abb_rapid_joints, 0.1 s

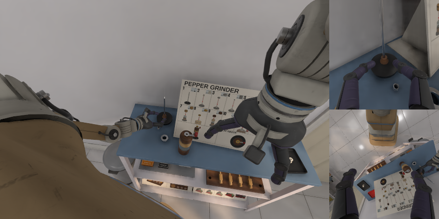R joints 122 -14 -89 87 -84 32 103, 283 29 406, 0 0 -100, 0 100 0, 126, tips 0 -74 146, 0 74 147. L joints 3 44 -49 71 24 1 145, 449 414 47, 90 -9 -44, -10 -100 0, 41, tips 0 29 146, 0 -29 146. Torso joints 626. Base. Head 41 49. Camera 73 55 712, 49 43 -76, 66 -75 0
T_ROB_R: MoveAbsJ [122.5,-14.2,-89.5,87.0,-83.5,31.5,103.1], vmax, fine, tool0;
T_ROB_R: g_MoveTo 126.1;
T_ROB_R: Set_thumb [0.0,-74.4,146.1];
T_ROB_R: Set_index [0.0,73.6,146.7];
T_ROB_L: MoveAbsJ [2.9,44.4,-49.2,70.7,24.0,1.4,144.5], vmax, fine, tool0;
T_ROB_L: g_MoveTo 40.9;
T_ROB_L: Set_thumb [0.0,28.9,146.3];
T_ROB_L: Set_index [0.0,-28.6,146.4];
Set_torso [626.1];
Set_base [0.0,0.0,0.0];
Set_head [41.1,49.1];

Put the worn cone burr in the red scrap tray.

T_ROB_R: MoveAbsJ [122.4,-14.2,-89.5,87.0,-83.5,31.5,103.1], vmax, fine, tool0;
T_ROB_L: MoveAbsJ [5.6,42.0,-49.2,66.3,22.3,2.8,144.3], vmax, fine, tool0;
T_ROB_L: g_MoveTo 30.2;
T_ROB_L: Set_thumb [0.0,22.9,146.3];
T_ROB_L: Set_index [0.0,-23.6,146.4];
